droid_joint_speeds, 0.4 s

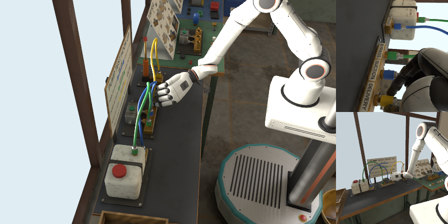R joints -2 40 120 -34 -64 -26, 692 168 67, 82 8 -57, 1 99 14, 2, tips 16 53 175, 23 89 177, 9 63 89, -14 61 79, -31 59 73. Torso joints 573. Camera 352 1202 1115, 18 -67 -72, -95 -30 4

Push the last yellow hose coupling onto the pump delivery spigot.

[0.00, -0.01, 0.00, -0.01, 0.01, 0.01, 1.00, -0.010, -0.031, 0.013, -0.005, 0.030, 0.012, 0.000, 0.000, 0.000, 0.000, 0.000, 0.000, 0.000, 0.000, 0.000, 0.000]
